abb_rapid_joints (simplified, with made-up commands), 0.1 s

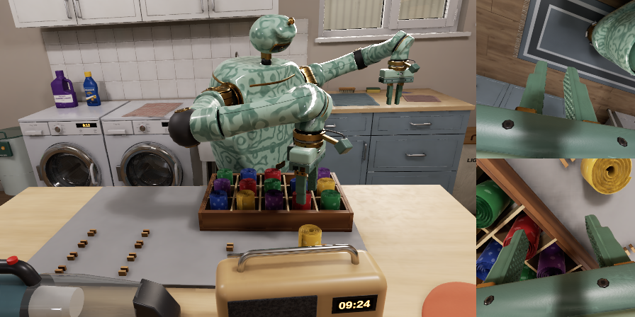R joints 105 60 -83 97 -132 127 -22, 518 -373 137, 0 0 -100, 24 -97 0, 64. L joints 131 72 -100 112 154 -129 45, 432 338 213, 0 0 -100, -69 -72 0, 20. Torso joints 277. Base. Camera 900 -967 504, -66 65 -37, 71 70 -4
T_ROB_R: MoveAbsJ [105.2,60.0,-82.9,96.6,-132.0,126.6,-21.7], v10, fine, tool0;
T_ROB_R: g_MoveTo 63.7;
T_ROB_L: MoveAbsJ [131.3,71.5,-100.2,112.4,153.5,-128.9,44.9], v10, fine, tool0;
T_ROB_L: g_MoveTo 20.2;
Set_torso [276.8];
Set_base [0.0,0.0,0.0];

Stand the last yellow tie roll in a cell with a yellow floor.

T_ROB_R: MoveAbsJ [104.9,58.1,-84.7,85.2,-132.4,123.6,-29.7], v500, fine, tool0;
Set_base [0.0,-0.1,0.0];
